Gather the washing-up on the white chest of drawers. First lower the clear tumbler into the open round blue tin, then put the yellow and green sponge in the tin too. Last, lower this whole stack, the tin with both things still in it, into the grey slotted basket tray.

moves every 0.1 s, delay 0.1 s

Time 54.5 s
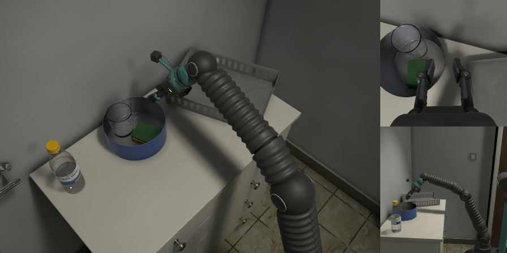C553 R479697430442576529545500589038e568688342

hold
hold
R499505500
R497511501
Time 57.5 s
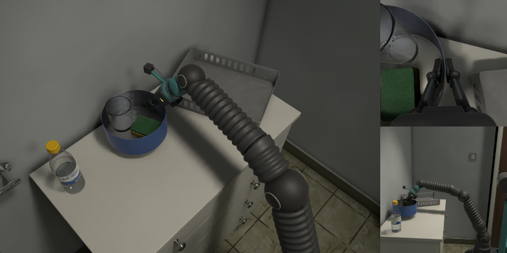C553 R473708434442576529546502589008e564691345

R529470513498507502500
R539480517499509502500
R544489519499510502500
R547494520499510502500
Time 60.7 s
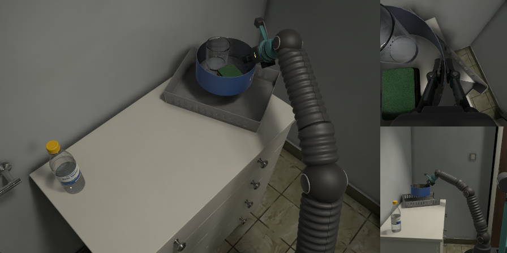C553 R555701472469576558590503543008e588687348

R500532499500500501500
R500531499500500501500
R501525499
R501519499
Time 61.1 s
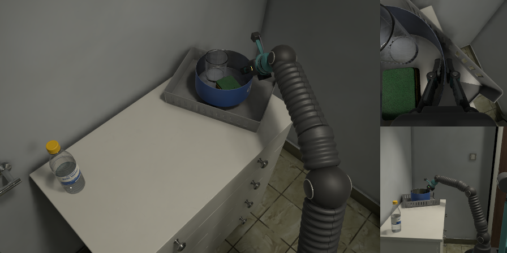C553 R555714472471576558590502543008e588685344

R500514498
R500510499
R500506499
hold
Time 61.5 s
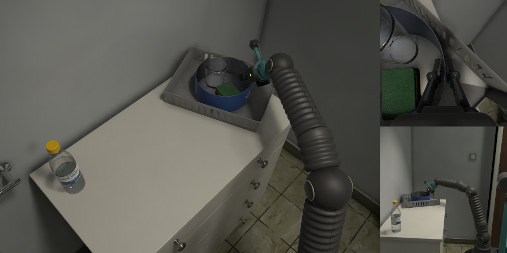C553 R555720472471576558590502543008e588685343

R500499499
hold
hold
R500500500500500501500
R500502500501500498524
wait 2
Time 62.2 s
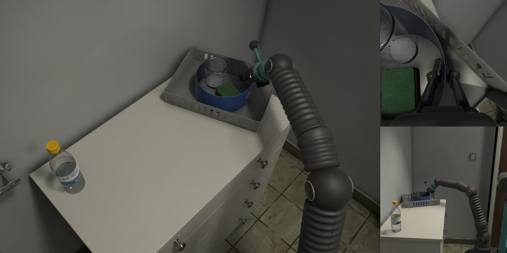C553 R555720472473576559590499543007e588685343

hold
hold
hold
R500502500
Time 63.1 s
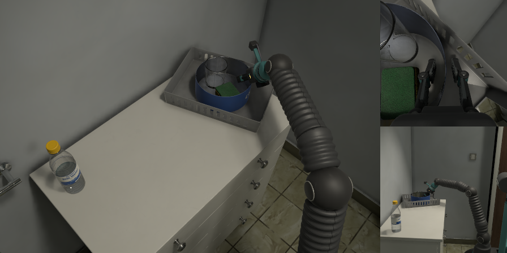C553 R555719471472576559590500543032e588685342

R504472490
R506463487
R507458486
R507458486
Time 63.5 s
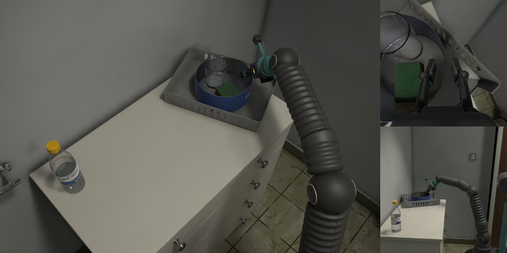C553 R557706467472576559590500543032e589684339

R506464487
R504471489
R503477492
R503484495
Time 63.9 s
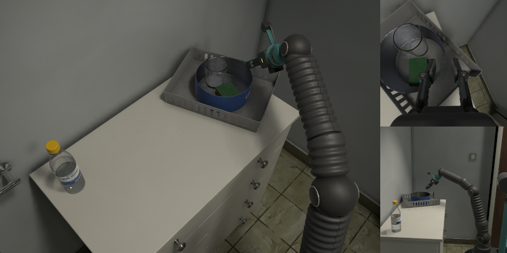C553 R559692461472576559590500543032e590683338

R502490497
hold
R500499500
hold
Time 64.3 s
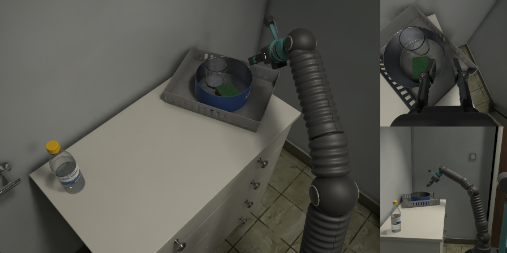C553 R560688460472576559590500543032e590683339

hold
hold
hold
hold
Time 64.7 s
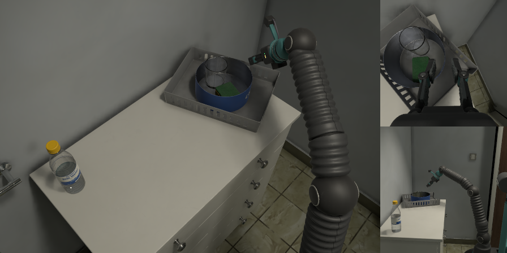C553 R560688460472576559590500543032e590683339

hold
hold
hold
hold
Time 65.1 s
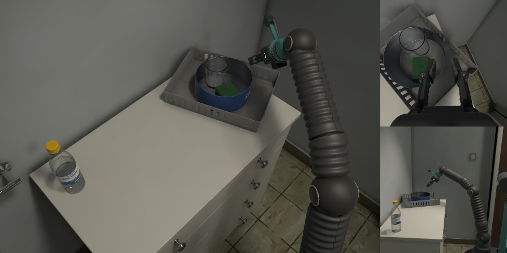C553 R560688460472576559590500543032e590683339

done
